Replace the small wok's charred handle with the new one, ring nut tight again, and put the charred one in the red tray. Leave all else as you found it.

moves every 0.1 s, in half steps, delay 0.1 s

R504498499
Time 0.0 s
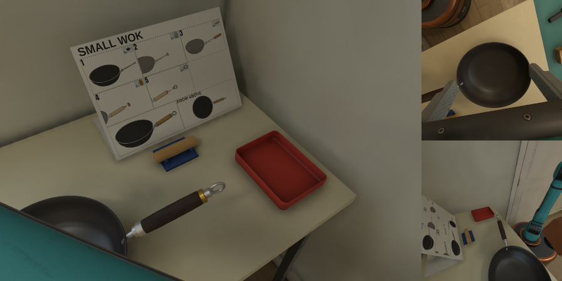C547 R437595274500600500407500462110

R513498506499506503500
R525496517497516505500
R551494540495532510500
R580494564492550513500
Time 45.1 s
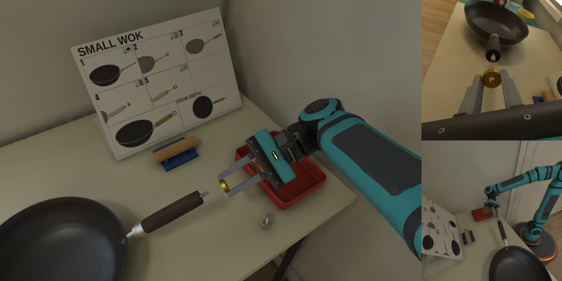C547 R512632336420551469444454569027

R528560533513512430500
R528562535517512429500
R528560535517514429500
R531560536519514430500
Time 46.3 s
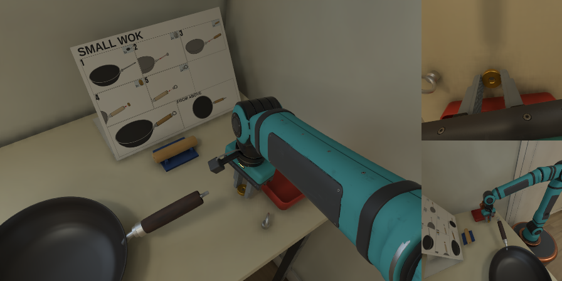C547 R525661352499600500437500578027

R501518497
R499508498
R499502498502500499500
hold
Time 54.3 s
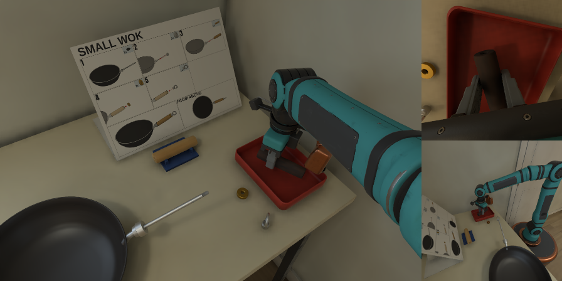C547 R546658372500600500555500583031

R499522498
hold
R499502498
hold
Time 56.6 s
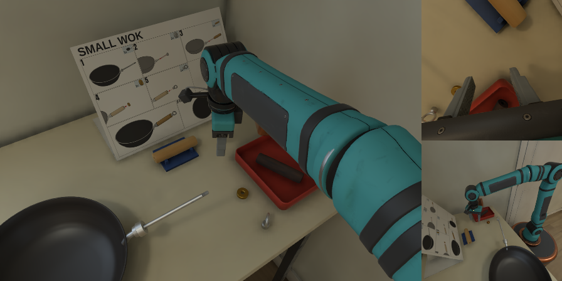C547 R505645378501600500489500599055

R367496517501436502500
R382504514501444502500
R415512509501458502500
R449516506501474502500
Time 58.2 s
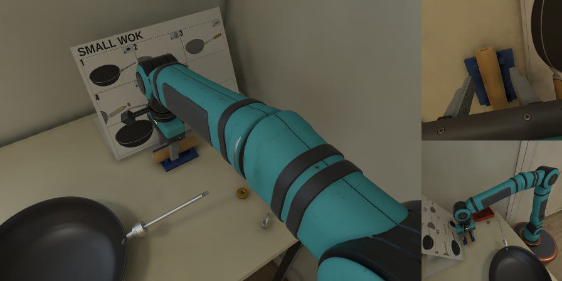C547 R478658381500600500446500584055

R502512499
R502504499501500502460
R500498500501500502460
R501498497500500500460
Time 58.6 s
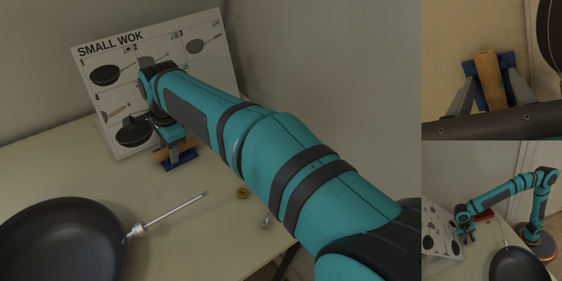C547 R478660381499600500446500584031

R501496497500500500469
R502496499
R502486499
R502472499
R508448491501502497500
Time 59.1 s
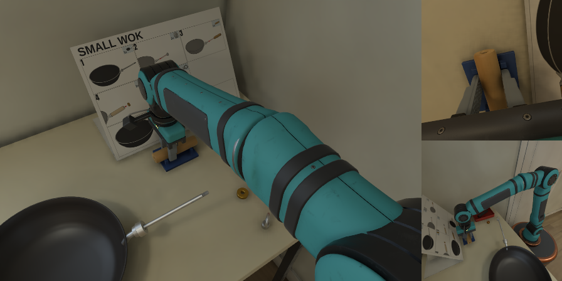C547 R478659381499600500446500584031

R517430482
R539424460504506492500
R561426437506508487500
R584430415509510482500
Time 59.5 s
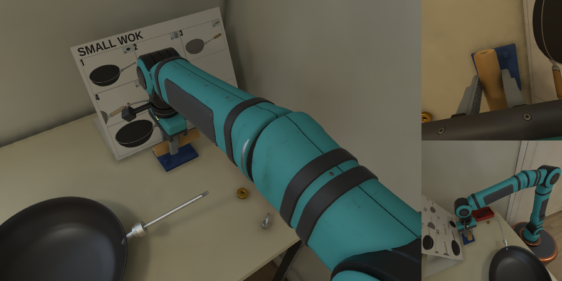C547 R482648378502600501448500585031

R596434403508512479500
R603438396510514478500
R604440396510514478500
R606440393511514477500
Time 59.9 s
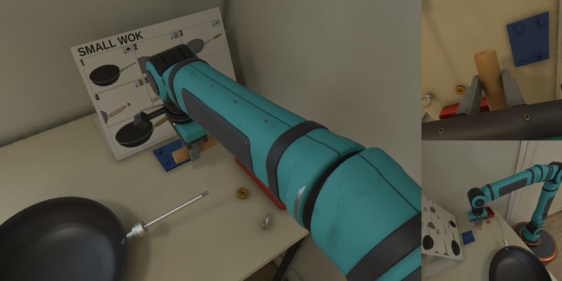C547 R498637361514599507454501589031

R604440396510512478500
R590448403510512478500
R569458416509510482500
R534476436506508487500
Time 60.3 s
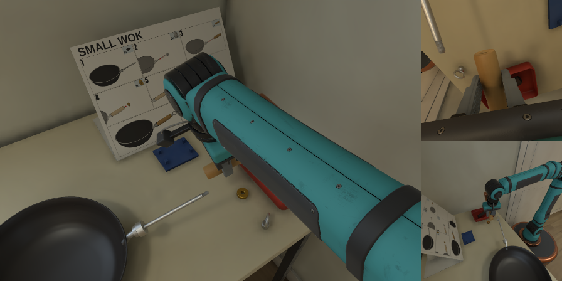C547 R515628344527596512461500592031

R504490454
R485502473
R482504485499500498500
R489502493
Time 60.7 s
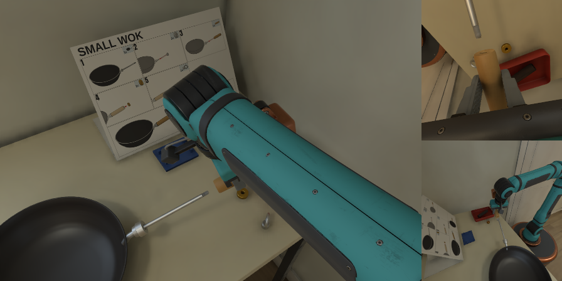C547 R516626336531594513464499593031

hold
hold
R501498497
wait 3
R497498499
R495500497
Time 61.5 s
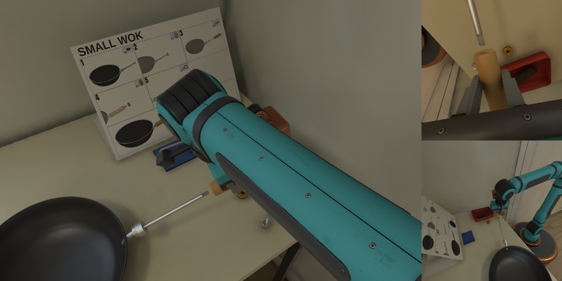C547 R515627336531594513464500593031

R490502495
R484504490
R472508486
R463512483
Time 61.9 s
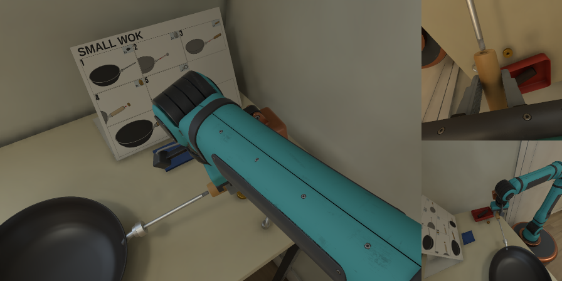C547 R513627335531594513463500593031

R444520477
R429526471498500501500
R417530466
R415532465
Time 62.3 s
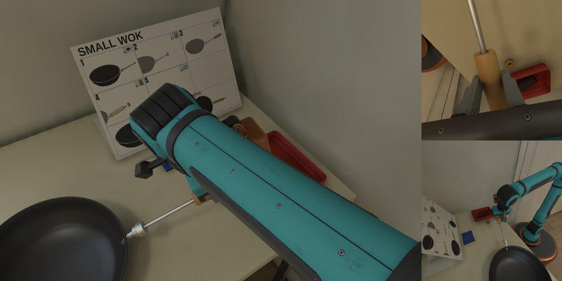C547 R503631331532594513464500593031

R415530465
R419530466
R432524472
R448518477
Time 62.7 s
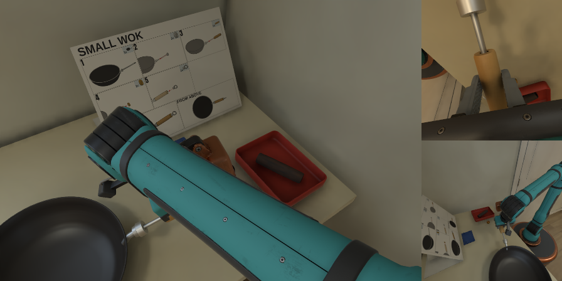C547 R488637325532594512464500593031

R468510485
R482506491
hold
hold
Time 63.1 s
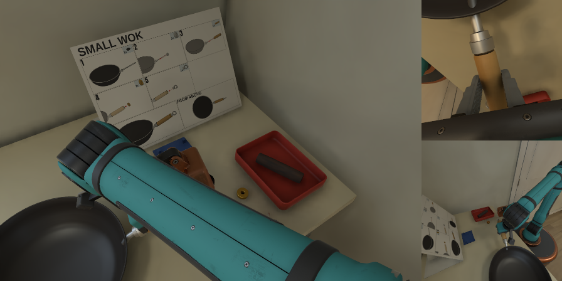C547 R482639323532594512463500593031

R499498498
hold
hold
R499498498500500500524
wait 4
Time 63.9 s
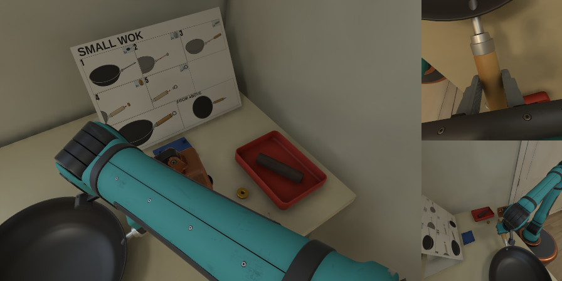C547 R482639323532594512463500593031

hold
hold
R504498499
R504490501
R506478500
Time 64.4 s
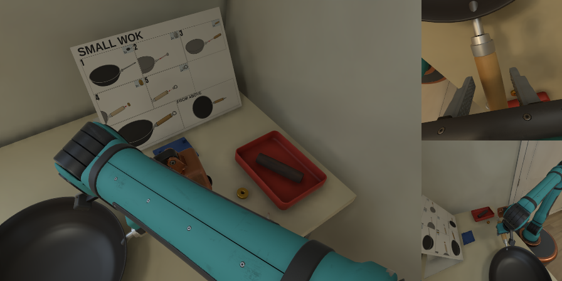C547 R482640323532594512463500593055

R516458503501500502492
R530438509499500504500
R555426520497500509500
R582424532495500516500
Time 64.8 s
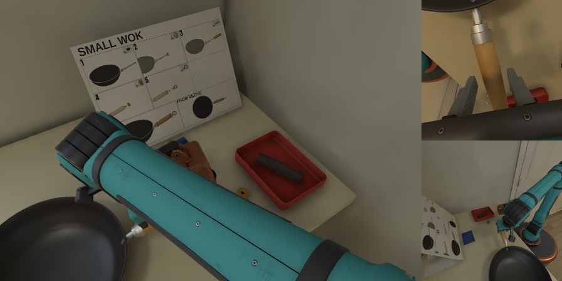C547 R485632324530595512463500593047

R604436541492498521500
R613456549490494522500
R607492557490488520500
R597534565489480518500
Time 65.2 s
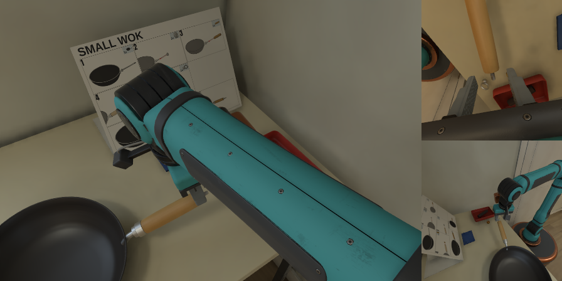C547 R502622331518598507461500592047

R589568572491472518500
R584590575491468518500
R576598572492468515500
R565600563494472513500
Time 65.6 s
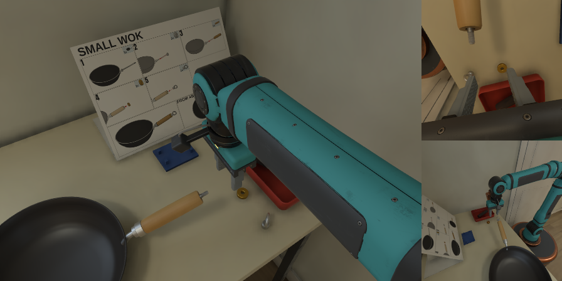C547 R517634344506600502447501585047

R549596545497478509500
R528588527499486504500
R512572511501492502500
R503552503
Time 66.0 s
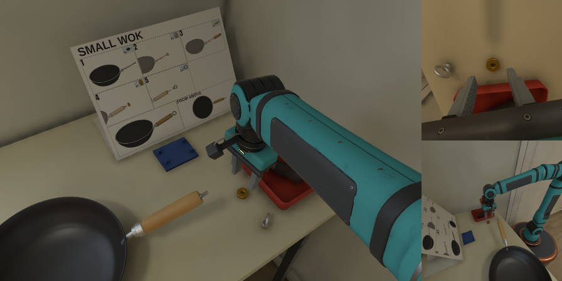C547 R525650352500600500437500577047

R502532499
hold
hold
hold
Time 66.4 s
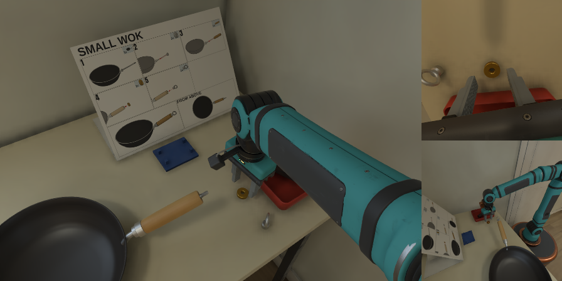C547 R525656352500600500436500577047

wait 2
R499498498
hold
R497498497
hold
R499498498
hold
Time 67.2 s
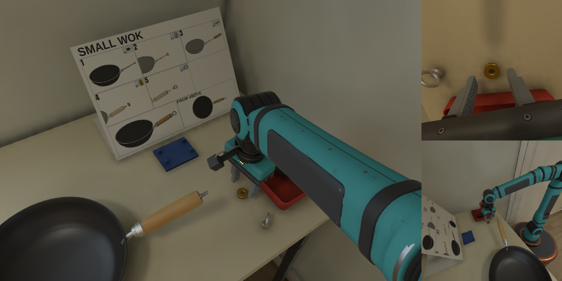C547 R525656352500600500436500577047

hold
R501504497
R501512497
R502526499
R502534499
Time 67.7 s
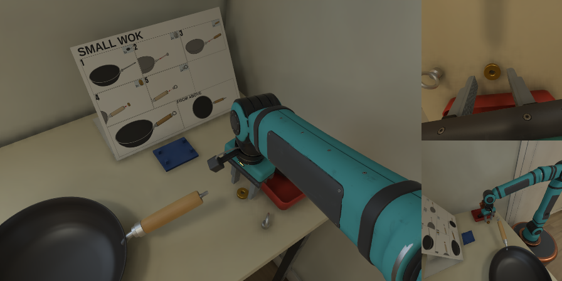C547 R525658352500600500436500577047

R502532499
R500524500
R500512500
R499504498500500500460
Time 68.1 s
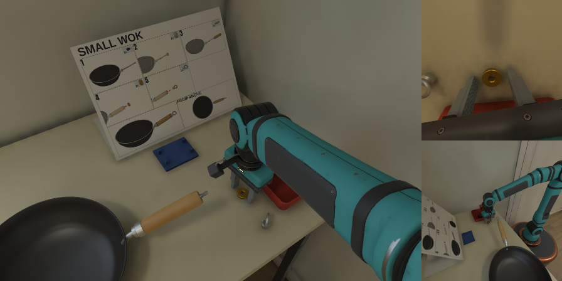C547 R525663352500600500436500577047

R501500497500500500460
R501498497500500500462
hold
R499496498
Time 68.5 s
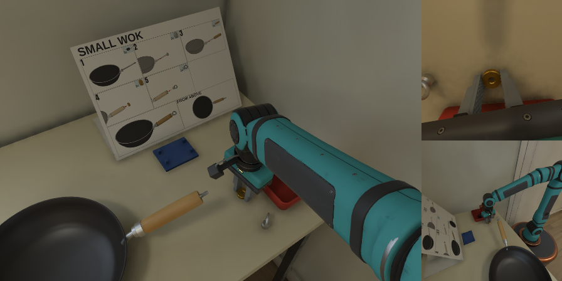C547 R525663352500600500436500577027

R499486498
R499472498499500503500
R496454493497498511500
R489440485493494523500
R479436475488490540500
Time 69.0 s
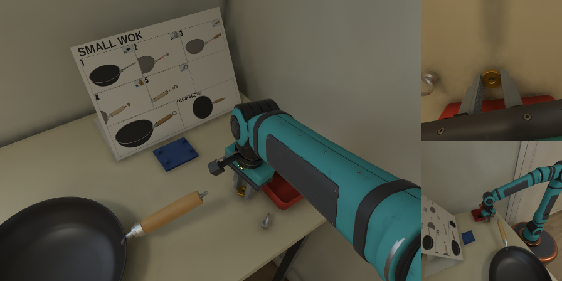C547 R525659352496600499436499576027

R473436469482486554500
R469440464479484564500
R467438463480482568500
R466436461482484571500
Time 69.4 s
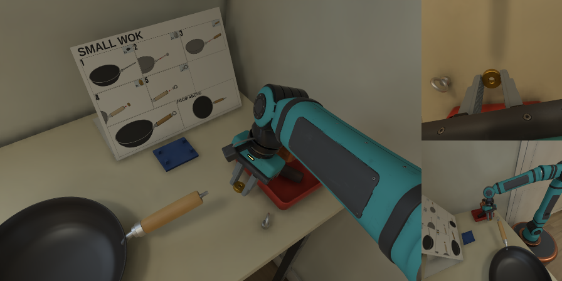C547 R520648346466593487432485572027

R468436460482484573500
R468434460485486575500
R470434461487486574500
R471436463488488571500
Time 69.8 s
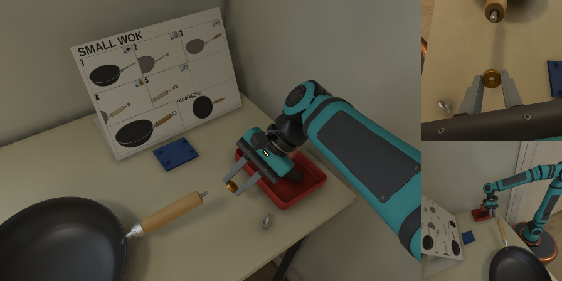C547 R514637340433569474436463568027

R472440465489490567500
R468458468490494552500
R466474473493496536500
R470492478
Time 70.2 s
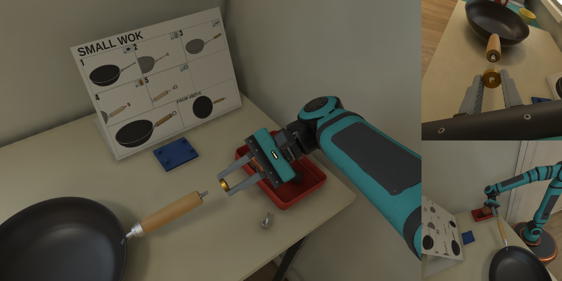C547 R509628334414539467449447568027

R477498487499500509500
R487500492
R494500496
hold
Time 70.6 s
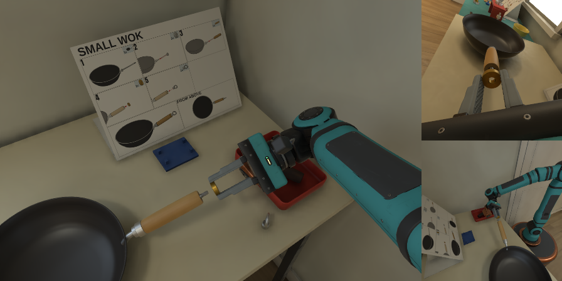C547 R505628332412534466452444568027

hold
R497500497
R494500496
R487502492
R482504489
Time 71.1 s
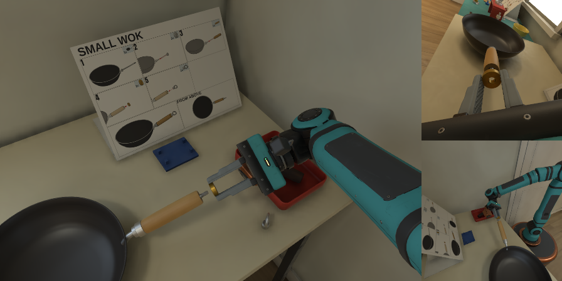C547 R505628332412534466452444568027

R477508489
R475508489
R480506492
R485502492
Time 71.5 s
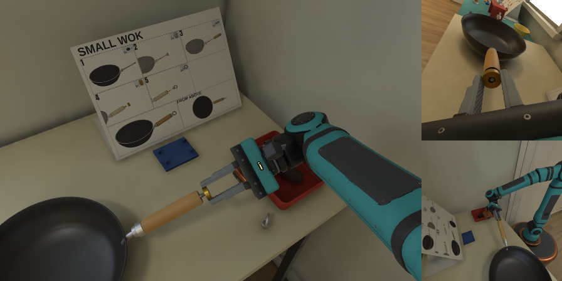C547 R501630330412534466452444568027

hold
hold
hold
R499500498500498500519
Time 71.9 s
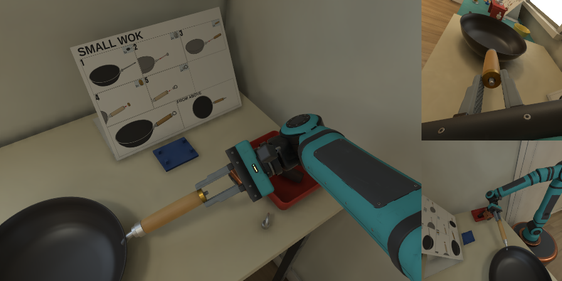C547 R499630330412534466452444568027

hold
hold
hold
R504496499
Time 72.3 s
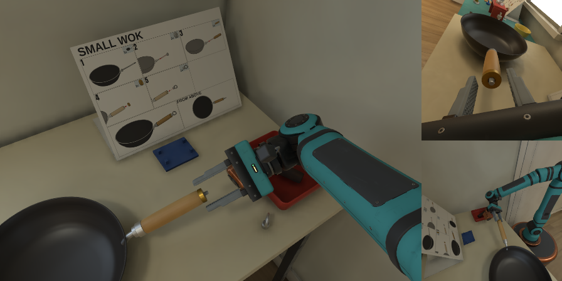C547 R499630330413534465452444568046

R511492503
R525490506501500497500
R542488513504500492500
R558490515510500486500
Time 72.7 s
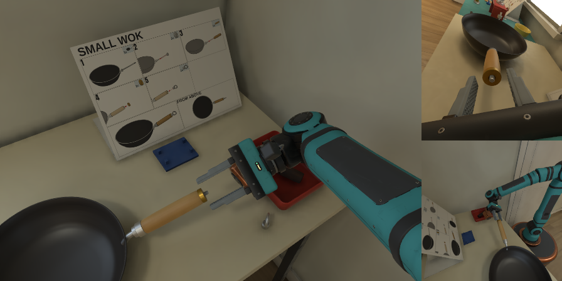C547 R503629331413535465451445567046

R563504511520496472500
R561520501527494460500
R556532496533492447500
R554536492535492440500
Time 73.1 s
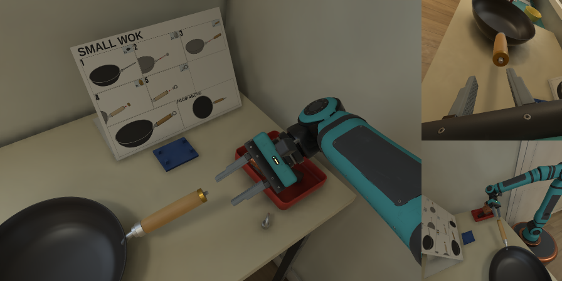C547 R514632332423557470438448558046

R554538492536490437500
R557538494536488437500
R559536493535486436500
R559534495534486436500
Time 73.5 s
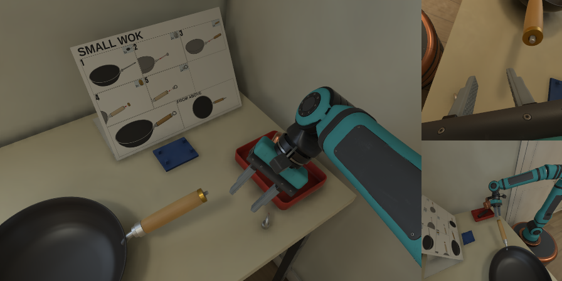C547 R523639331452585481418463544046

R559532493533484434500
R558532496530484437500
R549534496526486445500
R539538498520490458500
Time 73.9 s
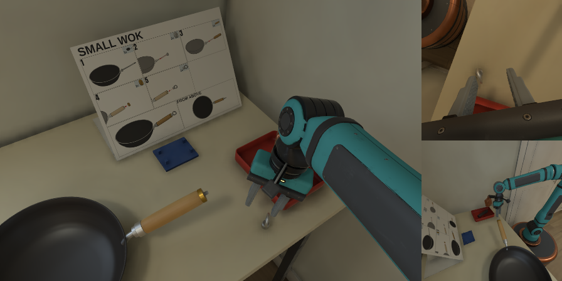C547 R533645331487599494406489532046

R525536498514494472500
R514530497
R506518498502498493500
hold
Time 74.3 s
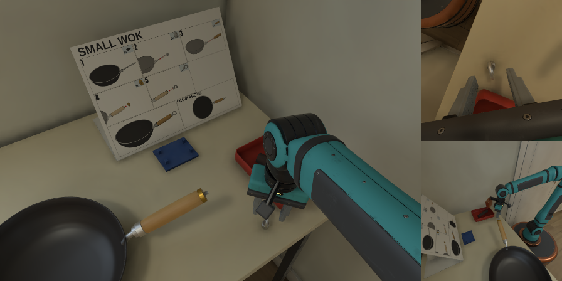C547 R537650331499600500404499529046

hold
hold
R501502497500502500500
R501510497500504500500
R501520497500506500500
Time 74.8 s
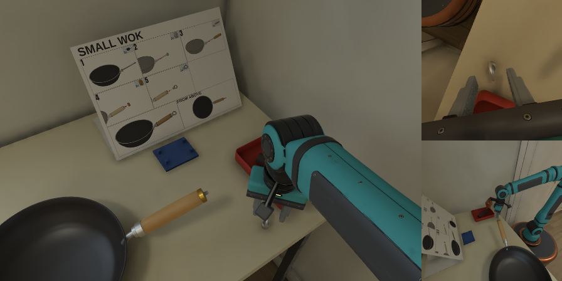C547 R537651331500600500404500529046

R499526498500508500500
R499530498500510500500
R500532500503510501500
R501526497503508501500
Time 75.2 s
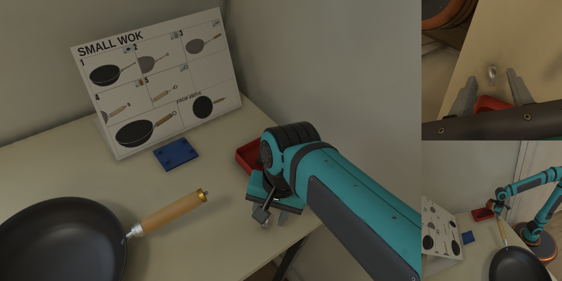C547 R536656331500600500406500534046

R501518497500506500500
R501508497500504500500
R500504500500502500460
R499500498500500500460
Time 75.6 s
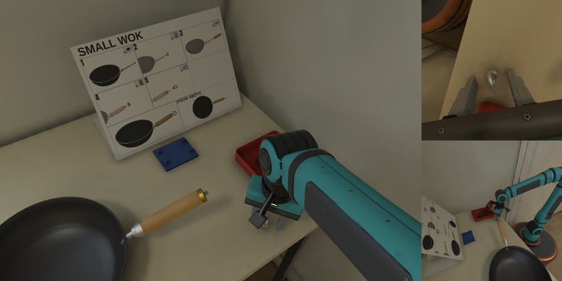C547 R537660331500600500407500537046

R499498498500500500460
R501498497500500500477
hold
hold
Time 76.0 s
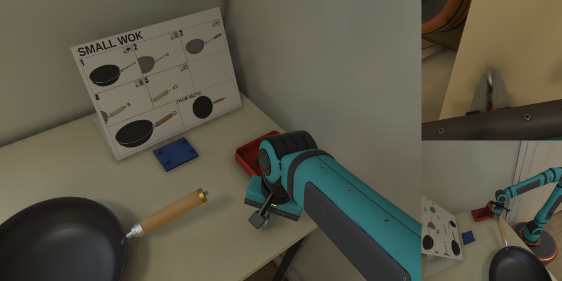C547 R537660330500600500407500537006

R500496500
R500486500
R497472499501500502500
R491454499497500509500
R484442501492500521500
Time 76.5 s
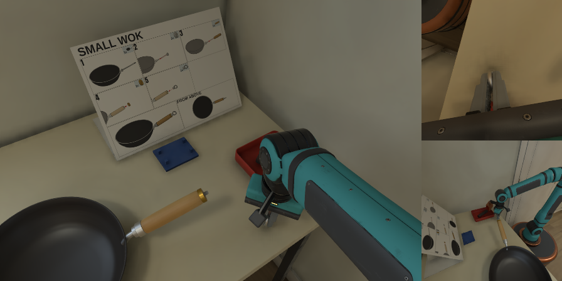C547 R536657331499600500407499537006

R472440503484500539500
R461442504480500553500
R454444507475500563500
R450444508474500568500
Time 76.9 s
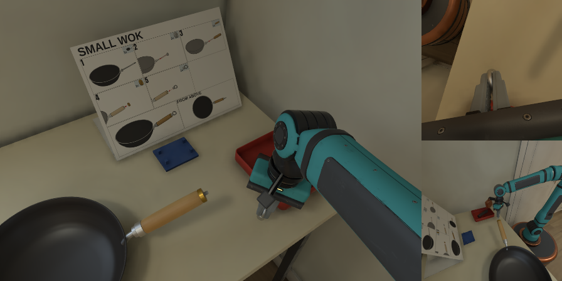C547 R531647331476597491409481538006

R450442508473500570500
R450440508475500570500
R452440508473500570500
R453438509475500570500
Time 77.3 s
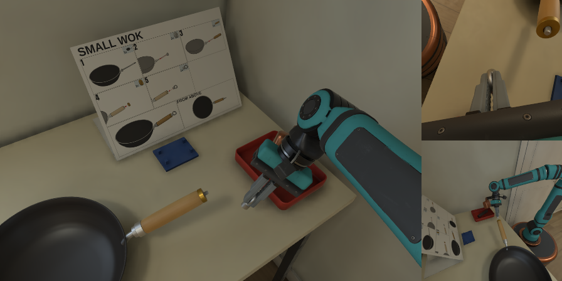C547 R522637333440577477423453543006

R454440509474500568500
R456446506476500561500
R458462499480500549500
R458478495487500532500
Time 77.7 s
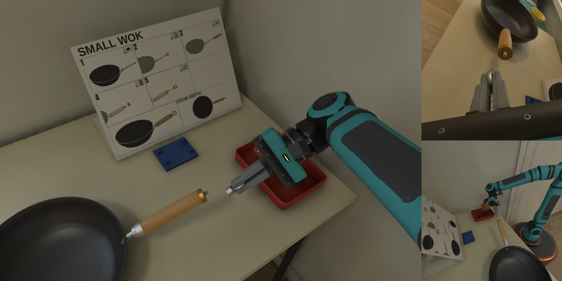C547 R514628334417545467444435551006

R465492490493500517500
R475500489
R487502492
hold
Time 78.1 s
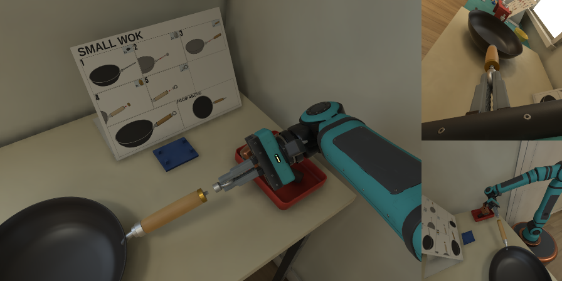C547 R509627333413534465452432554006

hold
hold
R497498497
R492500496
R490502495
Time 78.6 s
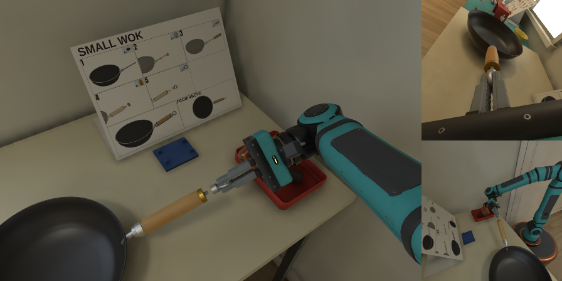C547 R508627333413534465452432554006

R487504494
R489502493
R492500494494504500500
R495500497464516487500
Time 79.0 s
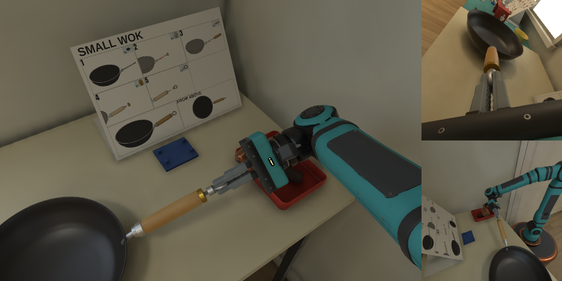C547 R506628332413534465452432555006

R497500497430528473500
R499498498403536463500
R499498498396540459500
R499498498393542458500
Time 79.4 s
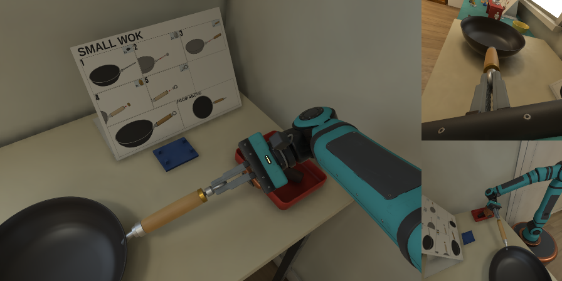C547 R506628332412534466455469584006

R499498498393542458500
R499500498391542458500
R499500498391540458500
R499500498391540458500
